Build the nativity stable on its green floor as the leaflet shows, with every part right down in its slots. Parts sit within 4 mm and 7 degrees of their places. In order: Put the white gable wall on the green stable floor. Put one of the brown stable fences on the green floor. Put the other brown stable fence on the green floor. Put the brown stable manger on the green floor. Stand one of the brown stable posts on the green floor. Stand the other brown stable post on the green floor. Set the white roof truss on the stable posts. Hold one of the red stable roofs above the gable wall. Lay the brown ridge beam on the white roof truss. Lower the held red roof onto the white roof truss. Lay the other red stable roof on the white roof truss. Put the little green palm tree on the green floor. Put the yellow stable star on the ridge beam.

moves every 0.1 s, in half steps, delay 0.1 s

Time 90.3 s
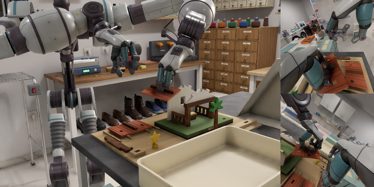C514 R490543482512598486553482417030t524522637i524591636m509554593e363522474 L525556487476597506531502595001t524458633i527429635m509444579e575471616

R495538485502534504500i500497500 L569470561505466510500
R495534485502532504500t500502500i500498500e530506502 L566478555503470508500
R495530485502530504500e525484498 L558486549502474507500
R493528486503526503500t500502500e518466495 L554490545502476507500
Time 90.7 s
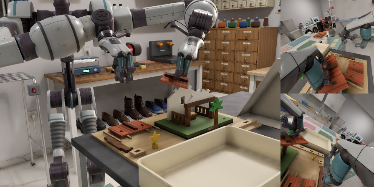C514 R488550479506599486533485407023t524527633i525588635m509554593e368524475 L538550499468595501509502600001t524458633i527429635m509444579e577494638

R493528486503526503500i500498499m500500499e518460495 L557492547502474507500e480648565
R493536483503532503500i500500501m499500500e524456494 L566496558502470507500e467642567
R492536482504536501500i500501500e530450497 L578500569502464507500e456632571
R492540482504540501500i500501500m500500501e531450498 L586506575501462508500e449628570
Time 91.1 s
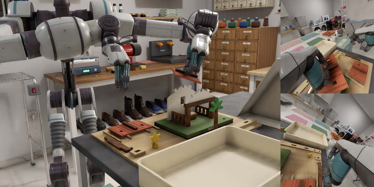C514 R487556476503599487513487402020t524529633i525587635m508554592e372515474 L550548508463593494489501599001t524458633i527429635m509444579e571524652

R492540482504540501500e533450499 L587510577499462510500e445608566
R492542482504540501500e537452500 L587518577499462510500e442592563
R490542478504540501500e536454502 L584524574498460509500e441578560
R489544479504540501500e534458503 L580532573499460507500
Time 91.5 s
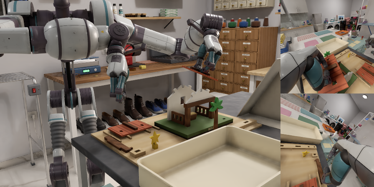C514 R485565473499600490486490401020t524530633i525587635m509554593e379506474 L567550523459589482462501593001t524458633i527429635m509444579e559544664

R489542479504540501500e536460505 L568538565498464506500
R490540481506540500500e536462508 L547538547499474504500
R492542479506540500500e533472508 L527534527500482503500
R492542479504540498500e535482509 L512518511
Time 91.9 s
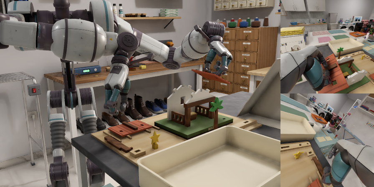C514 R483574469498600494459494409020t524529633i525587635m509554593e386499475 L578557533459586471443501582001t524458633i527429635m509444579e550554672

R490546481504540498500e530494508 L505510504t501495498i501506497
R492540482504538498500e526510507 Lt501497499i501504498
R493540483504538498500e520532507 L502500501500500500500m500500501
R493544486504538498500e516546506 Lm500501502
